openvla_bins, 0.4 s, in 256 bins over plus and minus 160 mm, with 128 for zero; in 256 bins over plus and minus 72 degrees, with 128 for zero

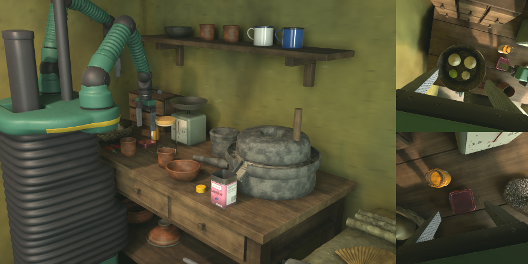R -264 -30 2107, -1 96 29, 68 22 -70, 104. L -457 -313 2199, -1 96 29, 68 22 -70, 110. Base. Camera 1471, 0 -96 -29

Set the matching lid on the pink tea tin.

129 166 139 128 127 127 241 128 128 128 128 128 128 255 128 128 128
